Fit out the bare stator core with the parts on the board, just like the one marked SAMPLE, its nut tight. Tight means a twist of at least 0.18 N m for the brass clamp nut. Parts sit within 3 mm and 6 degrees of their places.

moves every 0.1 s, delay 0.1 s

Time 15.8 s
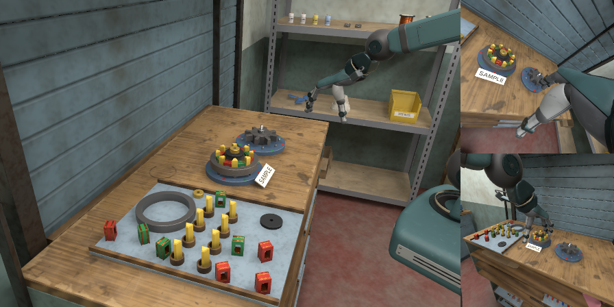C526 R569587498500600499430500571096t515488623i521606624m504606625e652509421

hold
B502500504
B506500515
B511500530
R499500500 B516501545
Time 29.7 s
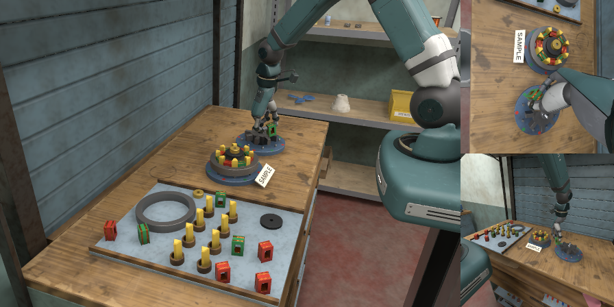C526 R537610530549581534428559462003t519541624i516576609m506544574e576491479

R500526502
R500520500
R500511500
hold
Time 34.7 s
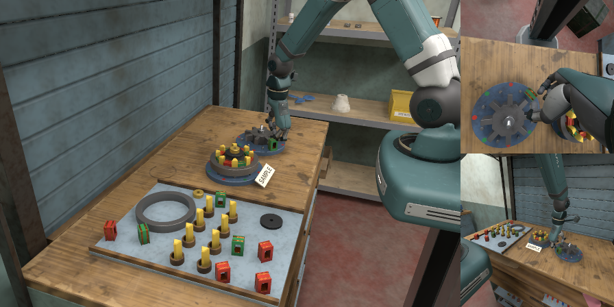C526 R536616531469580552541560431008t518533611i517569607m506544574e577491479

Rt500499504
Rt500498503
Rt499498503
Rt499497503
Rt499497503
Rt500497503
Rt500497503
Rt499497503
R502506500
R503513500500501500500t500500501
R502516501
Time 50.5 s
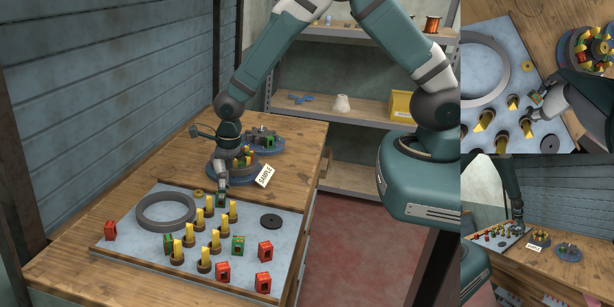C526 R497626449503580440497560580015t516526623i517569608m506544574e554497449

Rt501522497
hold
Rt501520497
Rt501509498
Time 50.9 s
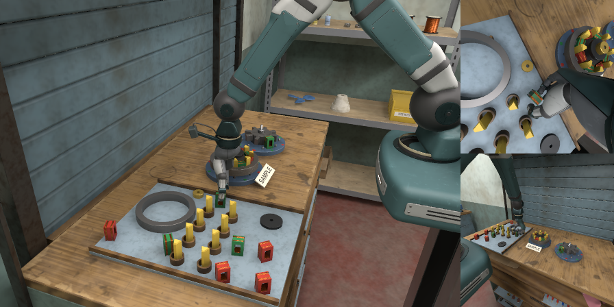C526 R497626449503580440497560580004t516538622i517569608m506544574e554497449

Rt502510497
Rt503509497
hold
hold
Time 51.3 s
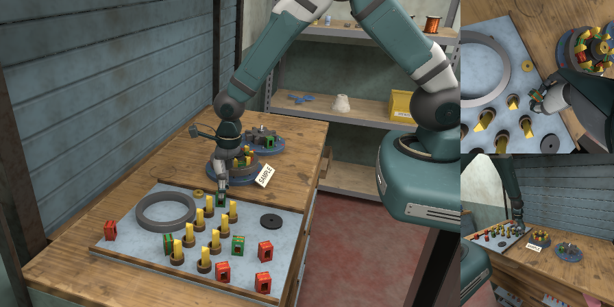C526 R497626449503580440496560580000t516542621i517570608m506544574e554497449

R500496500t502506497
R500490500t502505498
R500478500
R501466502
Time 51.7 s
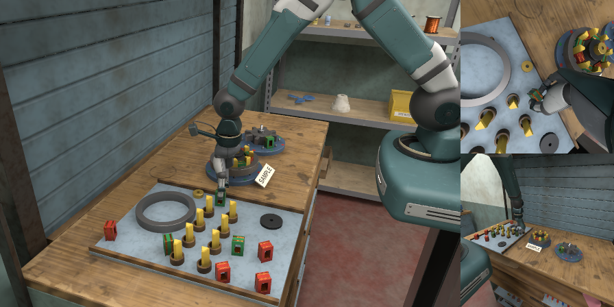C526 R497624449502580440496560580000t518543621i517572608m506544574e555496449

R502457509500499500500
R504456520500497500500
R508471540500494500500
R512488557500492500500
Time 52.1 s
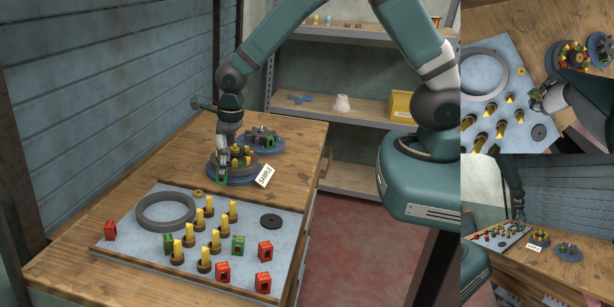C526 R498608453503580440495560580000t519543621i517572608m506544574e565488449

R513498566500490501500
R514501568501490501500
R515501568501490501500
R514501567501490501500
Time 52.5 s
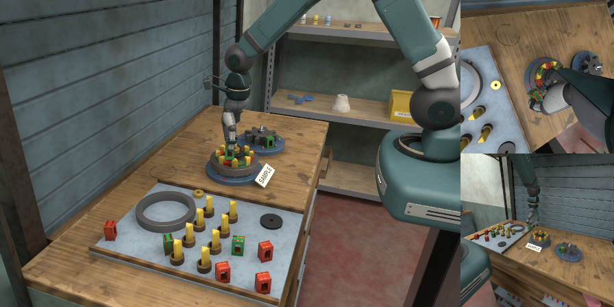C526 R504605479510580441484559579000t519543621i517572608m506544574e568488460

R514501568501490501500
R514500568501491501500
R514500568502491501500
R514501567502490501500
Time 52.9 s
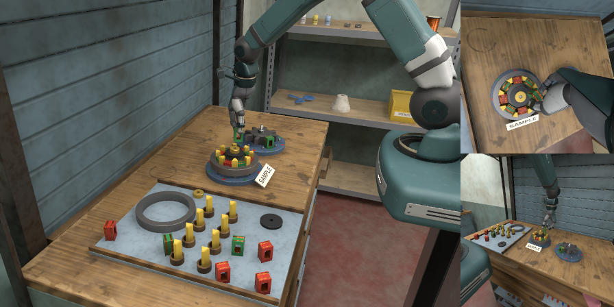C526 R510605508518581445472558577000t519543621i517572608m506544574e569492473

R514501567502490500500
R514501568502490500500
R514501568502491500500
R514502566502491500500
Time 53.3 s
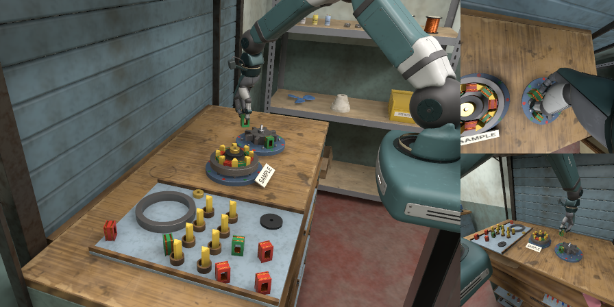C526 R516605537525583449461556573000t519543621i517572608m506544574e570501488

R512512556502492500500
R509523543502494500500
R504530523501496500500
R501531507
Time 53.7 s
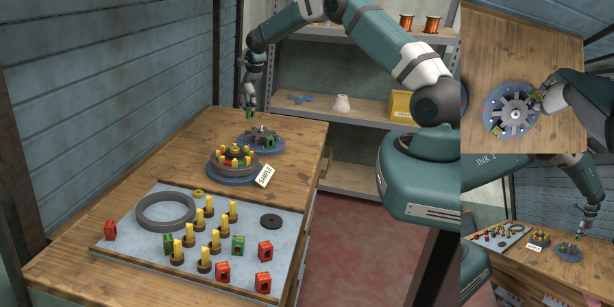C526 R521610561531583454453555569000t519543621i517572608m506544574e570516501

R500527500
R500520500
R500511500
R499503499
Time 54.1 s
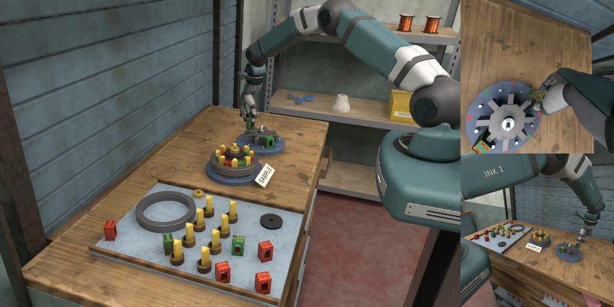C526 R522621563531583455452555568000t519543621i517572608m506544574e568523504

hold
hold
hold
R501502498
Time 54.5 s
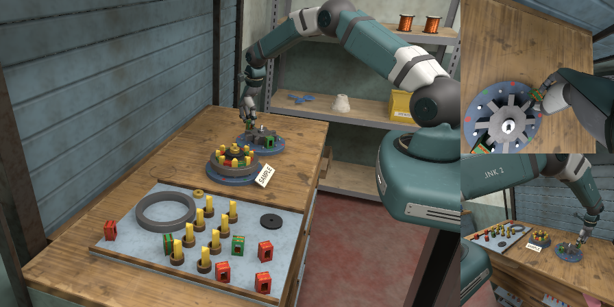C526 R522622563531584455452555569000t519543621i517572608m506544574e568523504

R503504497500499500500
R504504496500498500500
R503503496
R503502495500499500500t495500501
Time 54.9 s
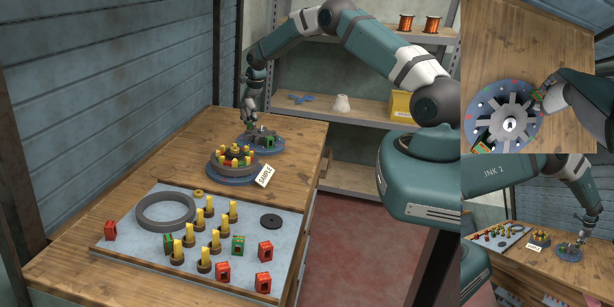C526 R523623562532584455451555568000t519543621i517572608m506544574e568522504

R503502494t500501501
R503502494t501503500
R503502494t502506498
Rt502507497
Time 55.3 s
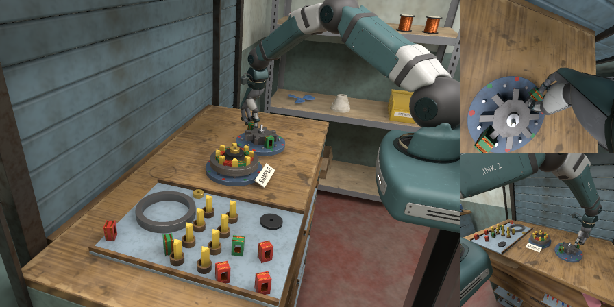C526 R524623560532584456451555568000t518542623i517571608m506544574e569520503

Rt502505497
hold
hold
Rt502505498
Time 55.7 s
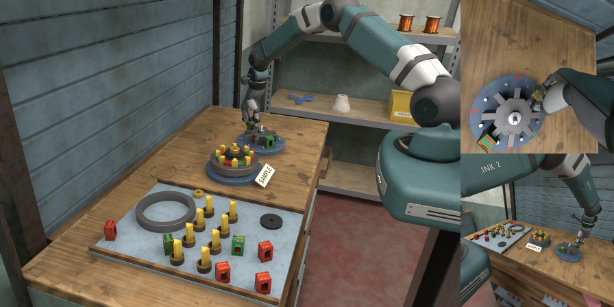C526 R524623559532584456451555568000t518543621i517570608m506544574e569519503

Rt506493499i500500501
Rt506486499i500501500
Rt505488498i500500499
Rt503485499i500500499
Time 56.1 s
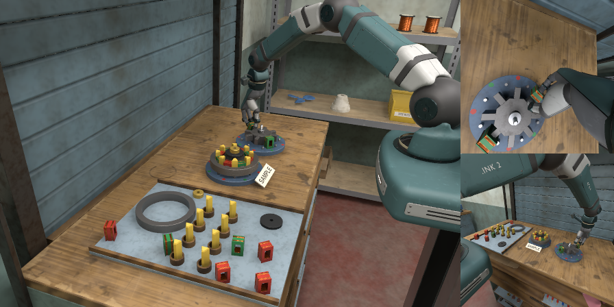C526 R524623559532584456451555568006t523536620i517570608m506544574e569519503

Rt500486501
Rt498495502
Rt497501502
Rt497505501
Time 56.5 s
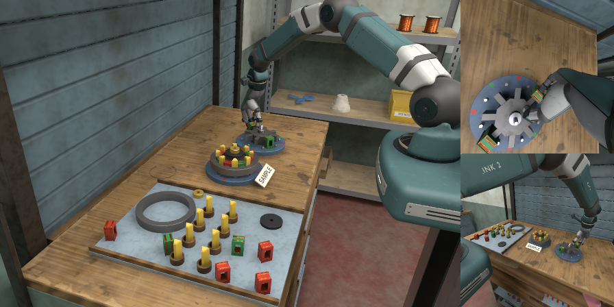C526 R524623559532584456451555568019t523523621i517570608m506544574e569519503

Rt499504501
Rt499503500
Rt500502500
Rt500501500
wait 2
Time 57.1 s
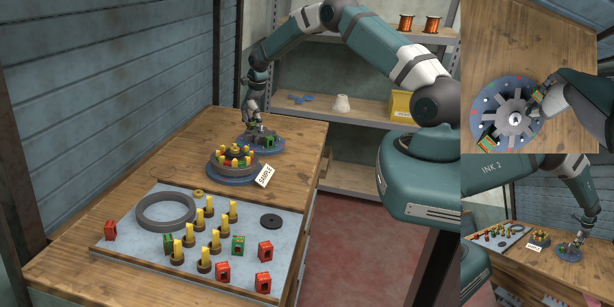C526 R524623559532584456451555568013t521529622i517570608m506544574e569519503

R498492503499500499500t498492499
R496485507497500498500t497491490
R496484508496501498500t496491485
R496486507496501498500t497495486
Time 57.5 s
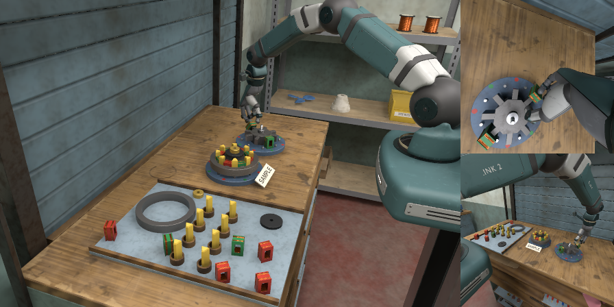C526 R523619561534582454452557566019t519523617i517570608m506544574e569521503

R498491504t498500492
R499497502499500499500t500503497
Rt500508498i500495498m500500498
R500500500500500500500t500502500i500498500m500500499
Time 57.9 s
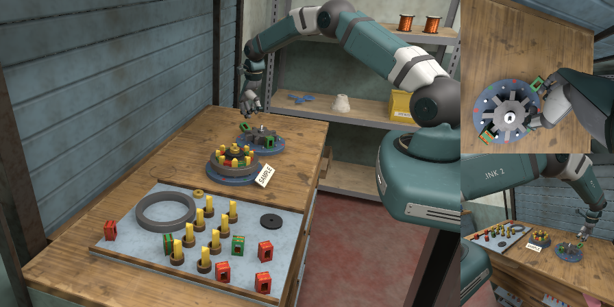C526 R522616563535580451454560565020t517522606i517570608m506544574e568524504

Rt500506499i501493498m500500498
Rt500499500i500499500m500500501
Rt501504499i501496499m500500498
Rt500498501i499504502m500500502
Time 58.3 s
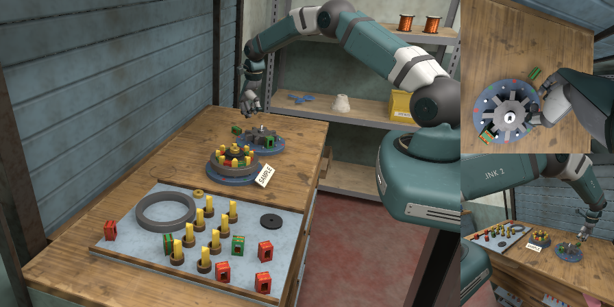C526 R522616562535580451454560565013t517526605i518565606m506543573e568524504

Ri499504501m500500501
Rt500504505i499504501
Rt501508505
Rt501508505
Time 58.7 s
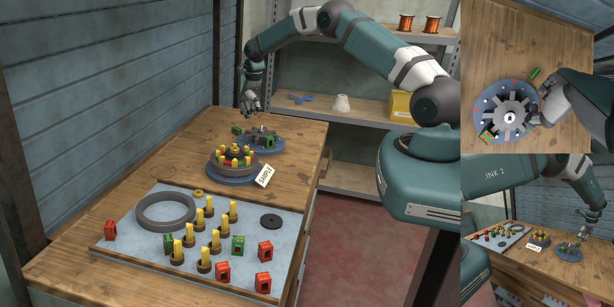C526 R522616562535580451454560565013t517528608i517569608m506543574e568524504

Rt500504505
Rt500500505
Rt499499504
Rt499498503
Rt499498503
Rt499498503
Rt500497503
Rt500497503
Rt500497503
Rt499498502
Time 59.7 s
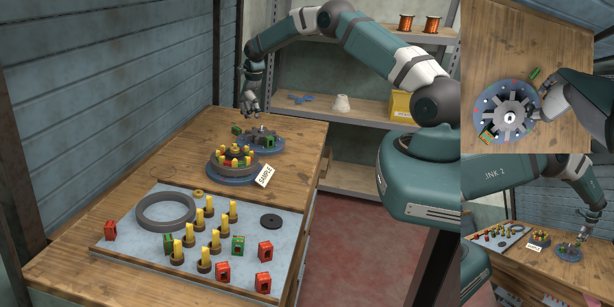C526 R522616562535580451454560565012t517529620i517569608m506543574e568524504

R500498499t500493498
R500489498t500493489
R499482490500501500500t500493485
R498482473500504500500
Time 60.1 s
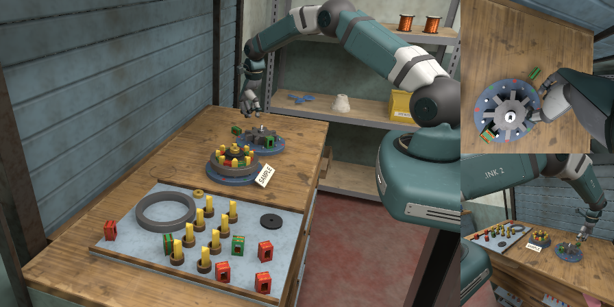C526 R522615562535580451454560565018t517523619i517569608m506543574e568522504

R496487455500506500500t500500494
R495492441500507500500t500504498i500499500
R494497434500508500500t500502500i500500501
R494499432500509500500t500502499i500498499
